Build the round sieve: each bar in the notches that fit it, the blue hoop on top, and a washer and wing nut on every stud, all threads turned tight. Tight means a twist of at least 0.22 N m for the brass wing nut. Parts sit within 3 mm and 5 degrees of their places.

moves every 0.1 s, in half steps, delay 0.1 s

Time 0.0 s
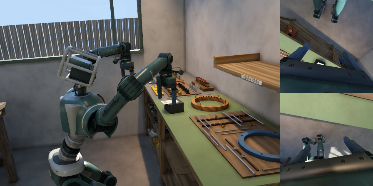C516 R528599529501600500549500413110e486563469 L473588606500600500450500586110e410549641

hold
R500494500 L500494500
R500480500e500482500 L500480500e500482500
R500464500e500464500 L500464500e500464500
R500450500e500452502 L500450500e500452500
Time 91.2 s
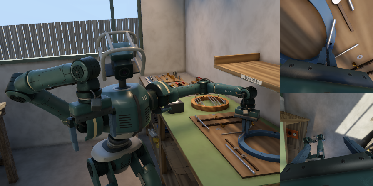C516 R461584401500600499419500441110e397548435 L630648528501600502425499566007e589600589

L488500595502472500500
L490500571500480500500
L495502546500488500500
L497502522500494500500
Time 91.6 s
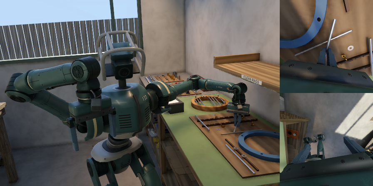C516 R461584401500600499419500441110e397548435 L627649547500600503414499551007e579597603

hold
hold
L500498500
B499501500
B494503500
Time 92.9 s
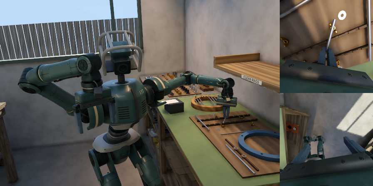C516 R457584432500600499419500441110e393547466 L623649581500600503413499548007e574596635

B446531500
B452527500
B459523500
B469518500
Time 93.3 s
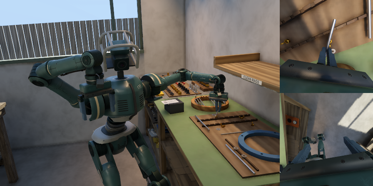C516 R454584458500600499419500441110e389548492 L620649607500600503413499549007e570596661

B479512500
hold
L500500496502500500500
hold
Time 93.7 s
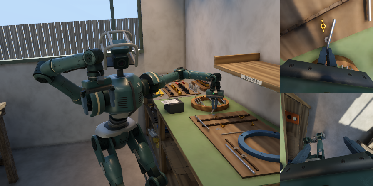C516 R453584469500600499419500441110e388547503 L618649618500600503413499549007e569596672

hold
hold
hold
hold
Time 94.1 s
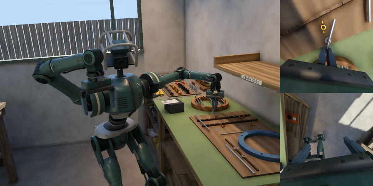C516 R453584468500600499419500441110e388548502 L618649617500600504413499549007e569596672

L509498517500496500500
L520494539500490500500
L532490562500482500500
L541488576502478498500
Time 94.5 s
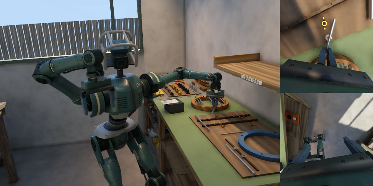C516 R453584468500600499419500441110e388548503 L620648621500600504411499546007e568596673

L546488587502476498500
L548488593502476498500
L548488593502474498500
L548486593502474498500e502506500
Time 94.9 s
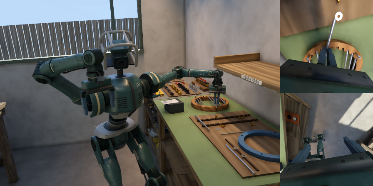C516 R453584468500600499419500441110e388548503 L629646638500600504405499530007e565594675

L548488591502476498500
L548490589502476498500
L541500578502478498500
L532514560502484500500
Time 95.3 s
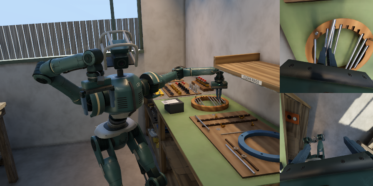C516 R453584468500600499419500441110e388547503 L638644658500600505401500512007e566595674

L518526535502492500500
L507528514
L500518502500498498500
hold
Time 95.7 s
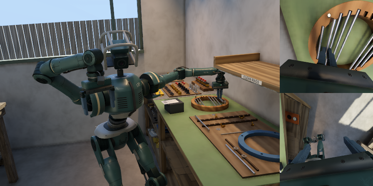C516 R453584468500600499419500441110e388547503 L643648666500600505400500505007e568595672

hold
hold
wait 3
L502500498
L502500496
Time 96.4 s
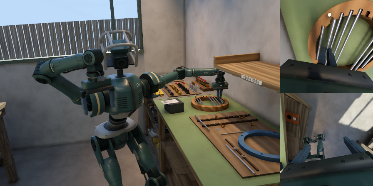C516 R453584468500600499419500441110e388547503 L642649666500600505400500504007e568595673

hold
hold
hold
L504506500500502502500
L508512500
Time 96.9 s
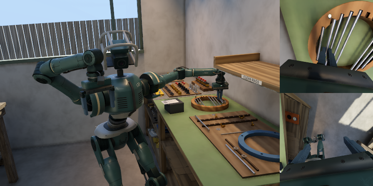C516 R453584468500600499419500441110e388547503 L643649666500600505400500504007e568595673

L508514498
L504512498500500502500
L500510496496500502500
L500510498494500500500
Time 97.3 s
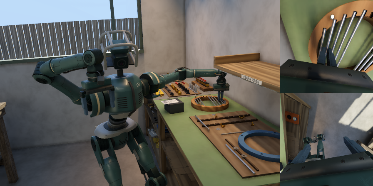C516 R453584468500600499419500441110e388547503 L644651665499600505400499505007e570596671

L500508498494500500500
L500508498494500500500
hold
hold
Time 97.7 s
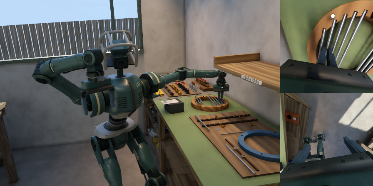C516 R453584468500600499419500441110e388547503 L644653665499600500400499505007e570596671

hold
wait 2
L500500498500500500510
L500500498500500500505
hold
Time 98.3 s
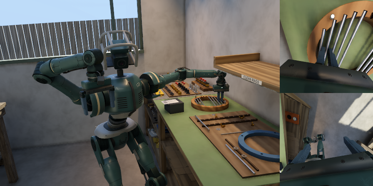C516 R453584468500600499419500441110e388547503 L644653665498600500400498505014e570596671

hold
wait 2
L500484500
L498470498
L491470481
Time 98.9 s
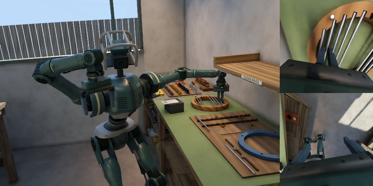C516 R453584468500600499419500441110e388547503 L644652665498600500400498505012e570596671

L481482459
L470492434500498500500
L461498414498496500506e485502515
L456500401498496500500
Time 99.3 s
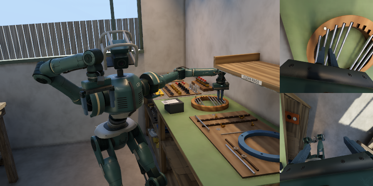C516 R453584468500600499419500441110e388547503 L640648657499600500400499504012e568595673

L455500397
L455500395500496500500
L457500392
L459500392498496502500
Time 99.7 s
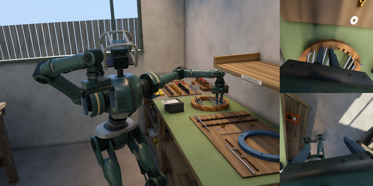C516 R453584468500600499419500441110e388548503 L632648636499600500400499502018e568595673

L459502392498496502500
L461502392
L461500392500496500500
L463500392
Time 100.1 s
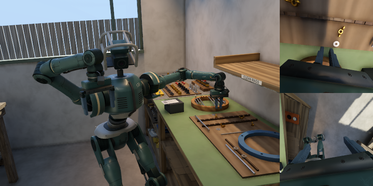C516 R453584468500600499419500441110e388548503 L624648614499600500400499499018e573597668

L465502392500496500500
L467502392
L467502392498496500500
L469500392e537510424
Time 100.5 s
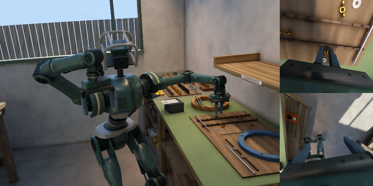C516 R453584468500600499419500441110e388548503 L617648591500600501400500497018e581601656

L471500392500496500500
L473500387
L471504388500496500500
L473502389
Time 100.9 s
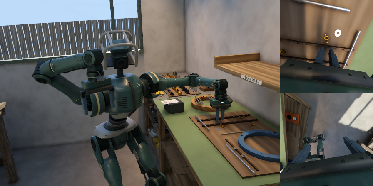C516 R453584468500600499419500441110e388547503 L611648568500600501400500494018e588603638

L475500391498496500500
L477500389
L479502387500496500500
L479502389
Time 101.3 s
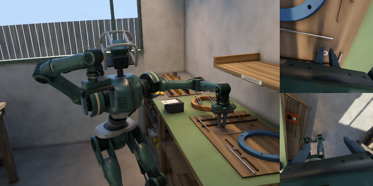C516 R453584468500600499419500441110e388547503 L607649545499600500400499492018e591605617

L481502389500496500500
L483500391
L483502389498498498500
L486502397498498498500
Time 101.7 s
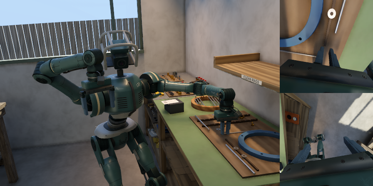C516 R453584468500600499419500441110e388547503 L603649522499600501401499489018e588605594

L490500406498496498500
L494500430
L497500454
L501502480
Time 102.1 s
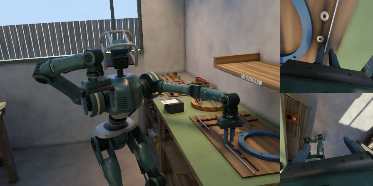C516 R453584468500600499419500441110e388547503 L601649503500600500401500487018e578603573

L501500492
hold
L500500500
hold
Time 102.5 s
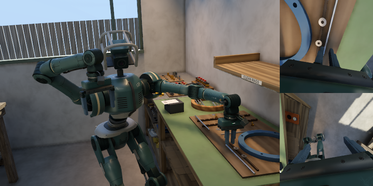C516 R453584468500600499419500441110e388547503 L601649500500600500401500487018e575602570

hold
B501499500
B509495500
B522488501
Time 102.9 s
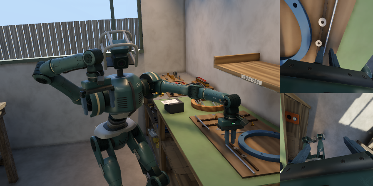C516 R453584468500600499419500441110e388547502 L601649500500600499401500487018e576602570

L500502496502500500500 B536481501
B545477501
B545477501
B537480501
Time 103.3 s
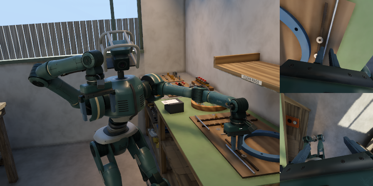C516 R456584451500600499420500441110e390547488 L603649483500600500401500487018e577602556

B524487500
hold
hold
hold
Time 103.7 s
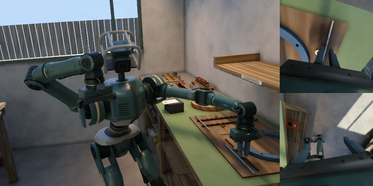C516 R457584441500600499420500441110e393547475 L605649473500600501401500487018e579602543

hold
hold
hold
hold
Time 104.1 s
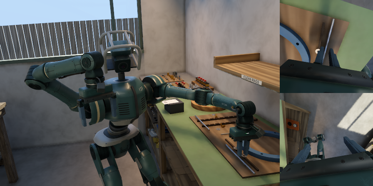C516 R457584442500600499420500440110e392547476 L605649474500600500401500487018e579602544

L498500498
L496502496500502500500
hold
hold
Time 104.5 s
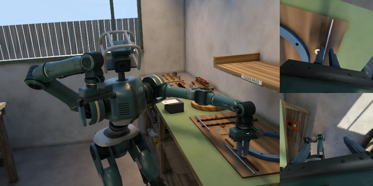C516 R457584442500600499420500440110e392547476 L604649474500600500401500487018e579602544

L500500498
hold
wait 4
L500500502
hold
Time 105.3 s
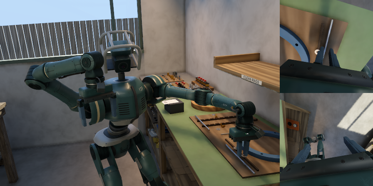C516 R457584442500600499420500440110e392547476 L604649473500600500401500488018e579602543

L500500502
hold
hold
L502514502
L502526502500498500500
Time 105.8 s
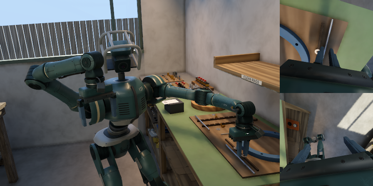C516 R457584442500600499420500440110e392547476 L604649474500600500401500488018e579602544

L502534500
L502530500
L500526500
L500522500
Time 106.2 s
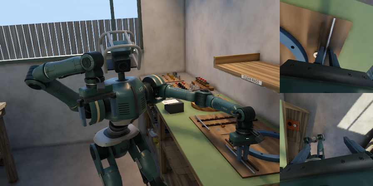C516 R457584442500600499420500440110e392547476 L605656474500600500401500487018e579605544

L500514500
hold
L500502500498500500482
hold
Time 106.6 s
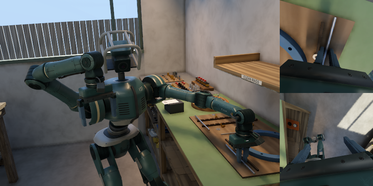C516 R457584442500600499420500440110e392547476 L605658474500600500401500487018e579606544

hold
hold
hold
hold
L500488500
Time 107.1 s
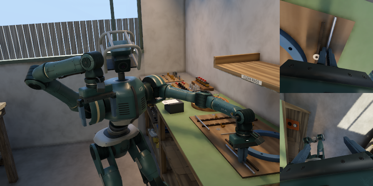C516 R457584442500600499420500440110e392547476 L605658474500600499401500487007e580606545

L500476498
L500470498
L498476500
L500486500
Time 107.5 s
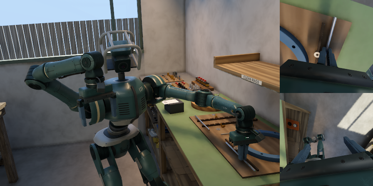C516 R457584442500600499420500440110e392547476 L605654474500600499401500487007e580604544

hold
L500498500
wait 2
B499501500
B492505500
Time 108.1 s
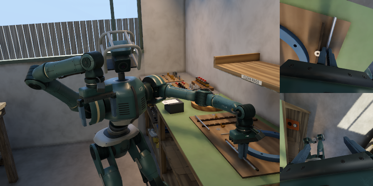C516 R457584442500600499420500440110e392547476 L605652474500600499401500487007e580604545

B479511500
B466519500
L498496504500500500500 B456525500
B451528500
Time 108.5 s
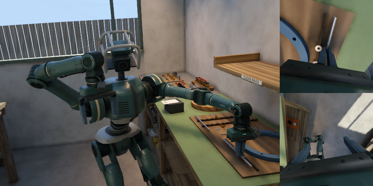C516 R456584450500600499420500440110e391547484 L604653482500600500401500487007e578604553

B451528500
B458524500
B468518500
B483509500
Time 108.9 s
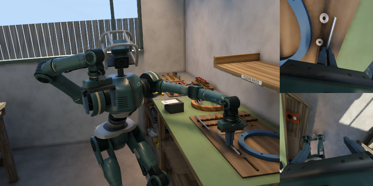C516 R453584473500600499420500440110e389547507 L601652505500600499401500487007e576604575

hold
hold
hold
hold
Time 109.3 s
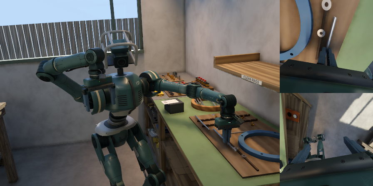C516 R453584478500600499420500441110e388547512 L600653509500600500401500487007e575604580

hold
hold
L500500504
L503496520
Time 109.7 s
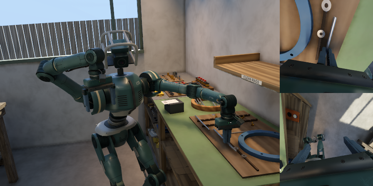C516 R453584477500600499420500440110e388547512 L600652509500600500401500487007e575604580

L507494544500502500500
L512492571
L516492591502504502500
L518492603502504502500
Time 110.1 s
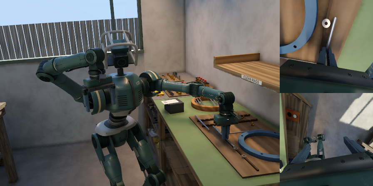C516 R453584478500600499420500440110e388547512 L602651520501600499401500488007e581605590

L519492607
L519492609502504500500
L519492609
L519494609502504502500
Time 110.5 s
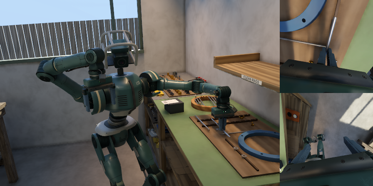C516 R453584478500600499420500440110e388547512 L605650542501600500400501491007e589606611

L519494609502504502500
L521496609502504500500
L521494609502504500500
L519494609
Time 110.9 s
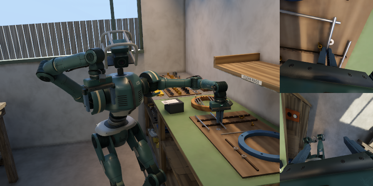C516 R453584478500600499420500440110e388547512 L609649565501600501400501493007e590605633

L519496609502504500500
L519496609502504500500
L521494609502504500500
L521494609
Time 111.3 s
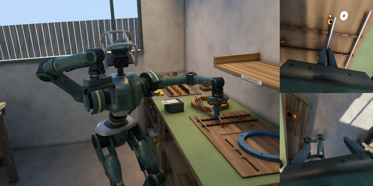C516 R453584478500600499420500440110e388547512 L612648587500600502400500496007e586603653

L519494607502504500500
L519496607
L519496607502504500500
L519496609
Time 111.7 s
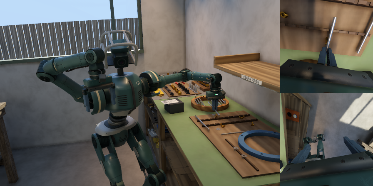C516 R453584478500600499420500440110e388547512 L616647610500600502400501498007e578599670

L519494609502504500500
L521494611502504500500e453488551
L521494609502504500500
L521494609502504500500
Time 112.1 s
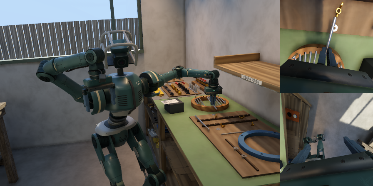C516 R453584478500600499420500441110e388548512 L619646633500600503400500502007e567595682

L519496607
L516496599502502500500
L515498585502502500500
L510508558502502500500e487504511
